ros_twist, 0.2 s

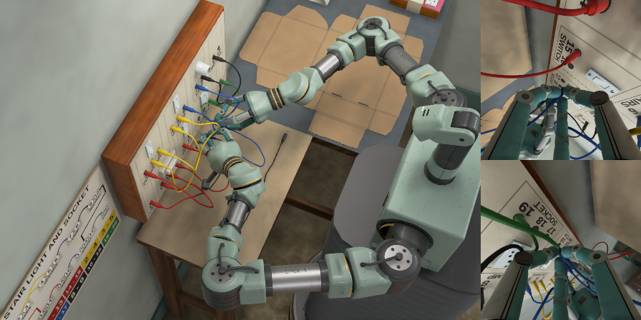R 597 -72 203, 72 63 -28, -69 69 -24, 7, tips 0 -12 147, 10 4 144, -10 4 144. L 597 0 226, 72 -56 -41, 69 60 40, 8, tips 0 14 147, 10 -3 144, -11 -3 144. Base. Camera 155 766 1660, 20 -45 -87, -91 -41 0

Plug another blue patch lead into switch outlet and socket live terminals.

right_twist: {linear: {x: 0.060, y: 0.007, z: -0.002}, angular: {x: 0.08, y: -0.09, z: 0.10}}
right_gripper: {position: 0.000}
right_thumb: {thumb_x: 0.000, thumb_y: 0.000, thumb_z: 0.000}
right_index: {index_x: 0.000, index_y: 0.000, index_z: 0.000}
right_middle: {middle_x: 0.000, middle_y: 0.000, middle_z: 0.000}
left_twist: {linear: {x: 0.063, y: -0.015, z: -0.024}, angular: {x: -0.03, y: -0.01, z: -0.05}}
left_gripper: {position: 0.000}
left_thumb: {thumb_x: 0.000, thumb_y: 0.000, thumb_z: 0.000}
left_index: {index_x: 0.000, index_y: 0.000, index_z: 0.000}
left_middle: {middle_x: 0.000, middle_y: 0.000, middle_z: 0.000}
cmd_vel: {linear: {x: 0.000, y: 0.000}, angular: {z: 0.00}}
